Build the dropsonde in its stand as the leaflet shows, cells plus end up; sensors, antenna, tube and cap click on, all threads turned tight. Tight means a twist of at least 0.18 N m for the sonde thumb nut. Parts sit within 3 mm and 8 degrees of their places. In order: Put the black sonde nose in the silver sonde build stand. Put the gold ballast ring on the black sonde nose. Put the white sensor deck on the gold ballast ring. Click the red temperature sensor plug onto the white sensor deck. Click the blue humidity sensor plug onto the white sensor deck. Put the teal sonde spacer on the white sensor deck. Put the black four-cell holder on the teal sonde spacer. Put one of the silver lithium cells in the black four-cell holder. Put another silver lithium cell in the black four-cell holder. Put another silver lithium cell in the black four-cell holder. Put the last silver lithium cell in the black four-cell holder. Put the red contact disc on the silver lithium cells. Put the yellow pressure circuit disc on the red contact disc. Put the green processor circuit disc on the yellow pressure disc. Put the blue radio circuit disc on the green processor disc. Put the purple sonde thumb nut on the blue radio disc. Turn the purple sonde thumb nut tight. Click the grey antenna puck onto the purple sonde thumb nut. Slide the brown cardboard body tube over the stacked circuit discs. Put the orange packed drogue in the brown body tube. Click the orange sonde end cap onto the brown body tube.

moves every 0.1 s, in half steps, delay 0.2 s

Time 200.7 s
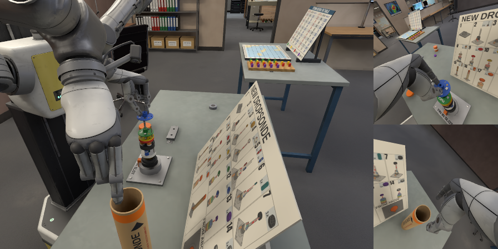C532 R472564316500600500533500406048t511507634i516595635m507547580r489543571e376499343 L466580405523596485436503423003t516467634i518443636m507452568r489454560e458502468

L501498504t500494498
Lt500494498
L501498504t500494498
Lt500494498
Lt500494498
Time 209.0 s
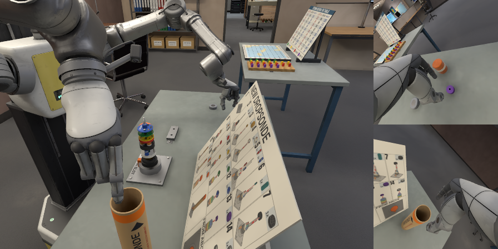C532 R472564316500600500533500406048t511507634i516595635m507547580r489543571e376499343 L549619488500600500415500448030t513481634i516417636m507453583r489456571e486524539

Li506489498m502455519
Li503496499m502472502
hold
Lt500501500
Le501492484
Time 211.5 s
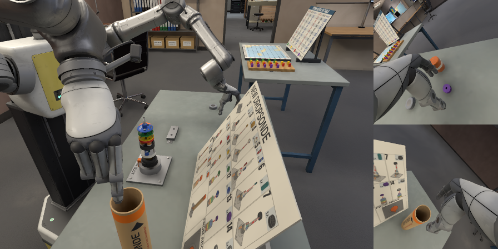C532 R472564316500600500533500406048t511507634i516595635m507547580r489543571e376499343 L550625487500600500414500449075t511498634i525407636m507407635r489456571e486519528

L498518498t502489500i500505500m500505500e508526500
L500514500t502489500i500505500m500505500e508526500
L500512500t500499500i500501500m500501500e508524500
L498512500t500495499i500506499m500505499e507524505
L498514500t500500501i500502500m500501500e507524503
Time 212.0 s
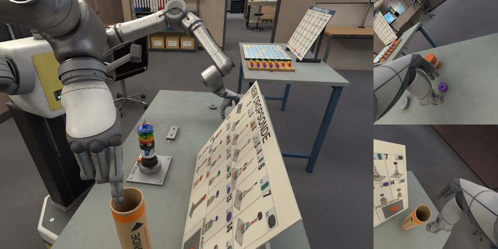C532 R472564316500600500533500406048t511507634i516595635m507547580r489543571e376499343 L551631487500600500414500449047t513482634i525419636m507420635r489456571e488525528

L498514500t501496500e506524501
L498512500t500499500e507524503
L498512500t501487498i500506499m500506499r500500499e507524503
L498512502t500499500i501500500m500500501r500500501
L498512502t500498500i500501500m500501500r500500501
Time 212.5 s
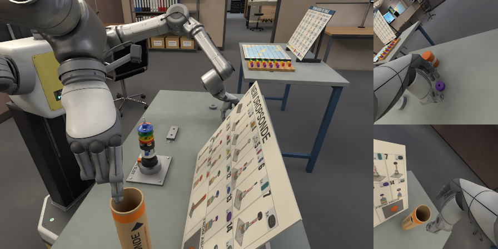C532 R472564316500600500533500406048t511507634i516595635m507547580r489543571e376499343 L551635486500600500414500449040t514479634i525422636m507422635r489456571e490530530

L500508500t500499501i500502500m500502500
L498506500i500505500m500505500
Lt501497500
Lt501496500i500504500m500505500
L498502502t501496500i500505500m500505500
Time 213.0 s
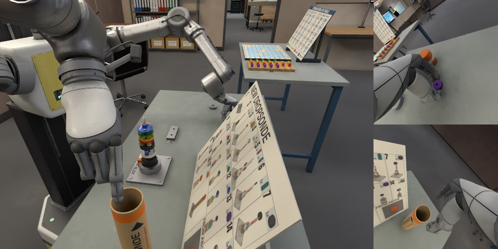C532 R472564316500600500533500406048t511507634i516595635m507547580r489543571e376499343 L551638486500600500414500449030t515473634i526427635m507427635r489456572e490533530

Li500505500m500505500
Lt501495500i500505500m500505500
Lt500499500i500505500m500505500
Lt501494499i499502499m500502499
Lt502483496i498506498m500506497r500500497
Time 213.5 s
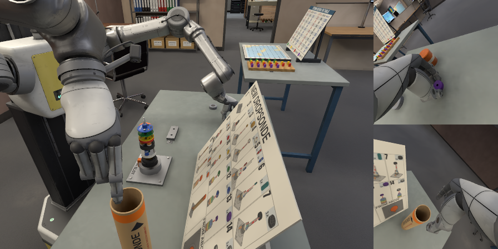C532 R472564316500600500533500406048t511507634i516595635m507547580r489543571e376499343 L551638486500600500414500449022t515472635i526434636m507434636r489456572e490533530

Lt503472491i498510496m499510495
Lt503470489i498513495m499512494r500500497
Lt503470490i498515495m499513494r500500497
Lt503472490r500500497
L498498502t503472490r500500497
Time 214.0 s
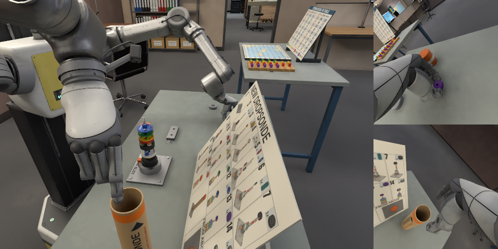C532 R472564316500600500533500406048t511507634i516595635m507547580r489543571e376499343 L551638486500600500414500449018t515469634i525434635m506435635r489456568e490533530

L498482500t503471490r500500497
L496460499t502475491i498514495m500511495r500499497
L485444489500506500500t501480494i498511496m501508497r500499497
L473440477500516500500t501480494r500499497
L454444459500526500500t501480494m500509496
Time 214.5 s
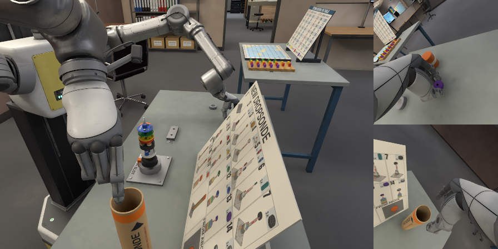C532 R472564316500600500533500406048t511507634i516595635m507547580r489543571e376499343 L550632486500600500414500449018t515469634i526434636m506436635r489456563e490530531

L438452442500536500500t501480494r500499499
L427454430500544500500t501478493i498512496m499510496r499498499
L420450423500546502500t501479493i498511496m499509496
L418448422500546502500t501478493i498512496m499510496e484460485
L418448422500548502500t502475492i497513496m499511495e484462483
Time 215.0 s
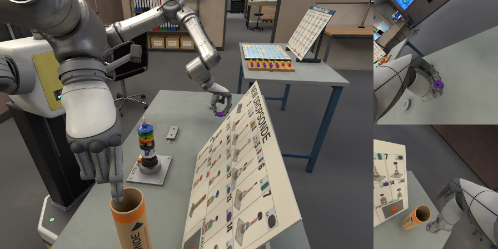C532 R472564316500600500533500406048t511507634i516595635m507547580r489543571e376499343 L535619471501600500402501479018t515469634i526434635m507435635r489454560e486519534

L418450424498548502500t502473490i497515494m500512494e486468485
L418450424498548502500t502471490m500513494
L418450422498548500500t502472490
L418448422500548500500t502471490
L418448422500548502500t502471490
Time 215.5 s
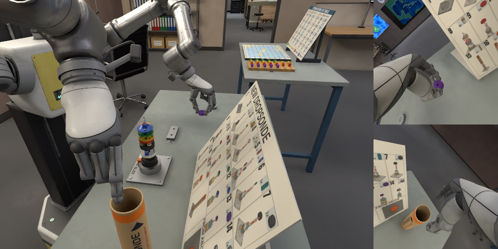C532 R472564316500600500533500406048t511507634i516595635m507547580r489543571e376499343 L513605450500600500403500523018t515469634i526434635m507436635r488453560e481508530

L418448422498548502500t502471490e490480472
L420450423498548502500t502471490e489482470
L418448422498550502500t502471490e493488467
L418448422498548502500t502471490e497494466
L419448421498548502500t502471490e498500462
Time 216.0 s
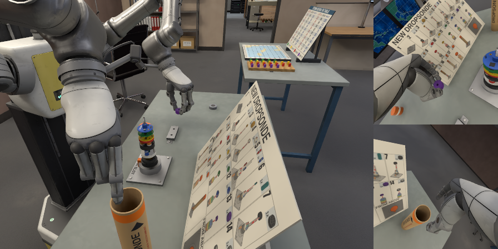C532 R472564316500600500533500406048t511507634i516595635m507547580r489543571e376499343 L491592428501600501423500564018t515469634i526435635m507436635r488453560e477501523

L425452426498546502500t502471490e502506461
L430456433496542501500t502471490
L443468447496534501500t502471490
L459482462498524502500t502471490
L477504478498514502500t502471490
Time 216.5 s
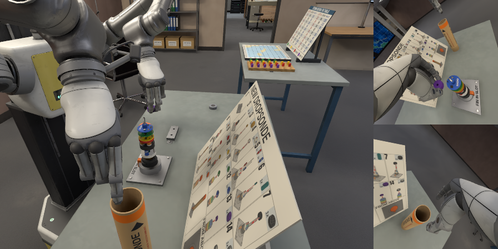C532 R472564316500600500533500406048t511507634i516595635m507547580r489543571e376499343 L470579408501600501456500590018t515469634i526435635m507436635r488453560e476499513

L488520490498506502500t501474491i498513495m499511495
L496516499t500479494i498511497m499508497
Lt500479494
L498498502t500479494
Lt500480494m500509496
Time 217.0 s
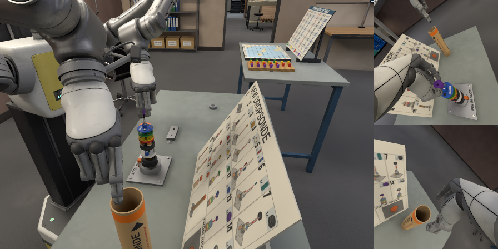C532 R472564316500600500533500406048t511507634i516595635m507547580r489543571e376499343 L466581404500600501464499593018t515469634i526434636m506435635r488453560e477503508

Lt500480493
Lt500480493
L501500504t500480494
Lt500480494
L499498504t500480494
Lt500480494
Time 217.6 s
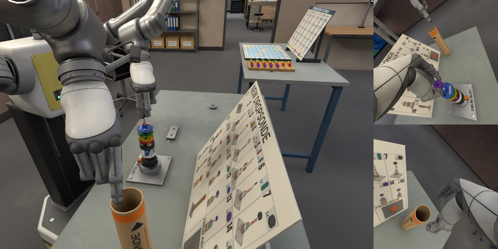C532 R472564316500600500533500406048t511507634i516595635m507547580r489543571e376499343 L466581404500600500464500593018t515469634i526434636m507435635r488453560e477503508

Lt500480494
Lt500480494
L498500502t500480494
L498506502498502498500t500480494i498512496
L498510502t500480494
L500510502t500480494
L500508502t500480494
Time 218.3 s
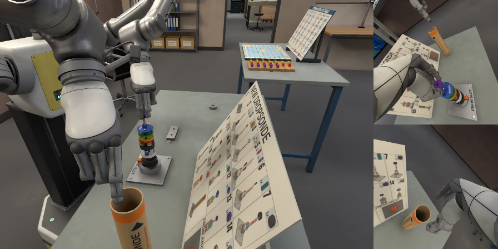C532 R472564316500600500533500406048t511507634i516595635m507547580r489543571e376499343 L466582404500600499465501594018t515469634i526434636m507435635r488453560e478503508

L498506502t500480494
L498506502t500480494
L498508502t500480494
L499510504t500480494
L499510504t500480494
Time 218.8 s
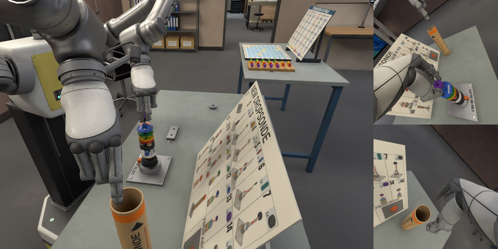C532 R472564316500600500533500406048t511507634i516595635m507547580r489543571e376499343 L466585404500600499465501594018t515469634i526434636m507435635r488453560e478504507

L498510502t500480494e498502492
L498510502t500480494e498502492
L497506503t500480494e503506493
L498504502t500480494
Lt500480494
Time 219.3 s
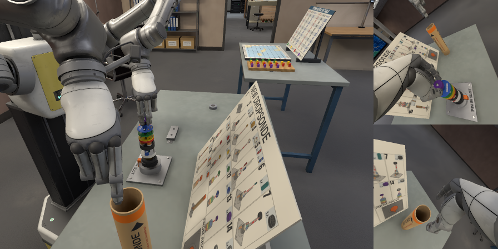C532 R472564316500600500533500406048t511507634i516595635m507547580r489543571e376499343 L466588404500600499465501594018t515469634i526434636m507435635r488453560e478504506

Lt500478493i497512495
Lt500475492i497513495m500510496
Lt501472490i497515494m500511495
Lt501471490m499512495
Lt500484495i498509497m499507497
Lt500499500i500501500m500501500
Lt500501500i500499500m500499500
Li500499500m500499500
Lt500500499i500499500m500499500
L499500504i500499500m500498500
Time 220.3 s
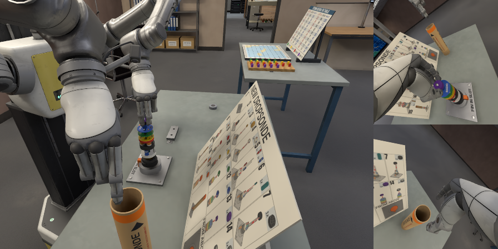C532 R472564316500600500533500406048t511507634i516595635m507547580r489543571e376499343 L466588403500600499465501594021t515472634i526433636m507435635r488453560e478505506

Lt499504500i500495500m500495500
Lt499507500i499491500m500489500r500502505
Lt499505500m500491500r501503507
Lt500501500i500496500m500495500r501503507
Lt500498500r500501506
Lt500497500
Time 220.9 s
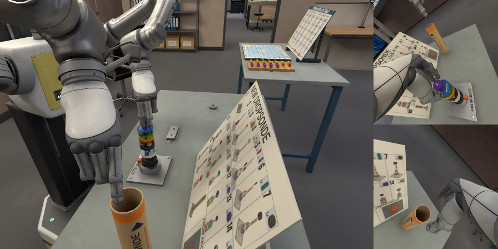C532 R472564316500600500533500406048t511507634i516595635m507547580r489543571e376499343 L466588404500600499465501594036t514477634i525425636m507424635r489455564e478505506

L498498502500480500500r500500503
L497500503500444500500
L497498503500414500500
L496496501502396498500e431450407
L498498500502390498500
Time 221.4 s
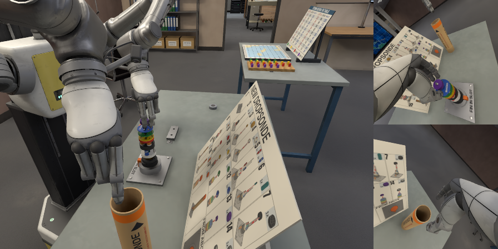C532 R472564316500600500533500406048t511507634i516595635m507547580r489543571e376499343 L466589404499600500448500586035t514475634i526424636m507423635r489457571e474500502

L498500502502388498500e434486396
L499500504502388498500
L498498502502388498500
L498498502500388498500
L496498501500388500500e474544426
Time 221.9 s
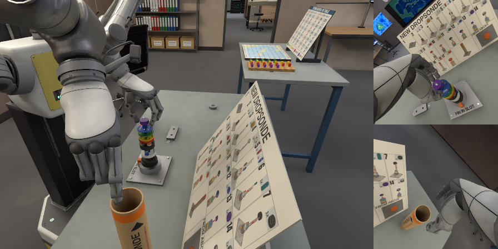C532 R472564316500600500533500406048t511507634i516595635m507547580r489543571e376499343 L466589404500600500400500502034t514474634i526424636m507423635r489457571e457493477

L497500503500388500500
L498500502500388500500
L498500502500388500500t500499500i500503500m500502500
L498500502500390502500t501496500i500506500m500505500
L498500502500400502500i500506500m500505500e523558483
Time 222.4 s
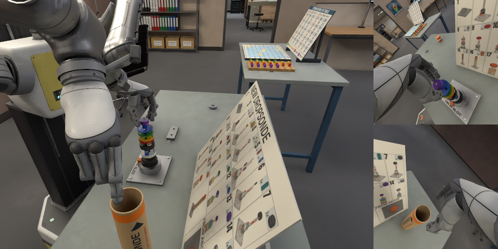C532 R472564316501600500533500406048t511507634i516595635m507547580r489543571e376499343 L466588404501600499449500414034t514474634i526424636m507423635r489457571e453504460

L498500502500438500500t501496500i500506500m500505500
Lt500497501i500506500m500505500
Lt500497501i500506500m500505500
Lt500501500i500500499m500506500
Lt501492497i499504498m500503498
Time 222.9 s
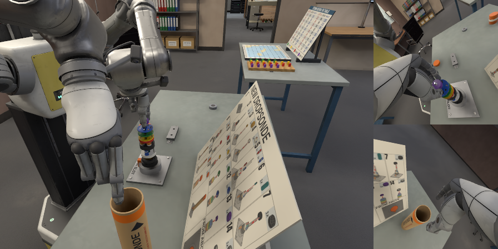C532 R472564316500600500533500406048t511507634i516595635m507547580r489543571e376499343 L466589404501600501515500401023t515470634i526432636m507430636r489457571e457514457

Lt502480494i498509497m500507496r500500497
L498498502500510500500t502481495m500506497
L498498502500552500500t502481494i498510497m500508496r500500497
L497498503500592500500t502481494i498511496m499509496r500500497
L497498505500610500500t502479493i498512496m499510496r500500497
